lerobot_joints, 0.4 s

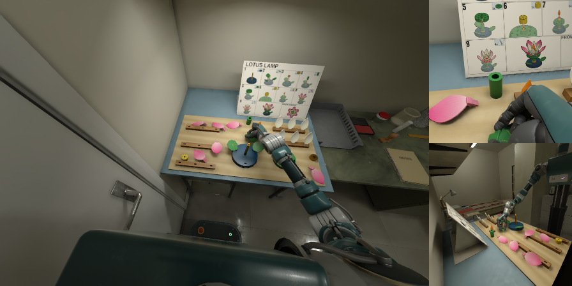R joints 18 32 -33 90 20 -42 72, 607 -128 34, 25 54 -81, 91 -42 0, 4, tips 15 33 125, 16 59 126, 6 44 73, -10 40 65, -21 39 59. Torso joints 798. Base. Head 7 58. Camera 122 4 685, 53 6 -85, 11 -99 0
{"j1.pos": 18.1, "j2.pos": 31.7, "j3.pos": -32.8, "j4.pos": 90.0, "j5.pos": 19.5, "j6.pos": -41.6, "j7.pos": 72.1, "grip.pos": 4, "thumb_x.pos": 14.9, "thumb_y.pos": 32.9, "thumb_z.pos": 124.6, "index_x.pos": 15.6, "index_y.pos": 59.4, "index_z.pos": 125.6, "middle_x.pos": 6.4, "middle_y.pos": 43.9, "middle_z.pos": 73.4, "ring_x.pos": -10.1, "ring_y.pos": 39.9, "ring_z.pos": 65.1, "little_x.pos": -21.3, "little_y.pos": 38.9, "little_z.pos": 58.8, "t1.pos": 797.9, "forward.pos": 0.0, "left.pos": 0.0, "turn_left.pos": 0.0, "pan.pos": 6.5, "tilt.pos": 57.7}

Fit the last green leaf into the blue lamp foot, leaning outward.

{"j1.pos": 18.8, "j2.pos": 33.4, "j3.pos": -31.1, "j4.pos": 97.0, "j5.pos": 20.2, "j6.pos": -48.8, "j7.pos": 73.3, "grip.pos": 0, "thumb_x.pos": 15.9, "thumb_y.pos": 40.0, "thumb_z.pos": 122.6, "index_x.pos": 16.6, "index_y.pos": 53.3, "index_z.pos": 123.5, "middle_x.pos": 6.4, "middle_y.pos": 43.9, "middle_z.pos": 69.3, "ring_x.pos": -10.0, "ring_y.pos": 39.8, "ring_z.pos": 60.0, "little_x.pos": -20.2, "little_y.pos": 38.9, "little_z.pos": 55.2, "t1.pos": 797.9, "forward.pos": 0.1, "left.pos": 0.0, "turn_left.pos": 0.0, "pan.pos": 6.5, "tilt.pos": 57.7}
